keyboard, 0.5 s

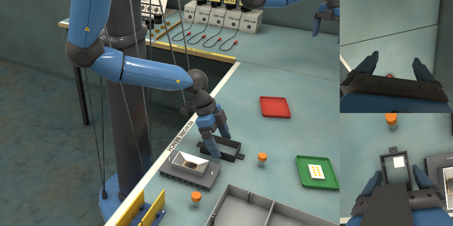R 160 685 814, 39 90 -19, -44 0 -90, 89. L 620 508 1263, 5 100 0, 65 -4 -76, 94. Base. Camera 712, 0 57 82, 100 0 0

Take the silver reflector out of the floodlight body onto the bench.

R> a10 r28 s9 x11
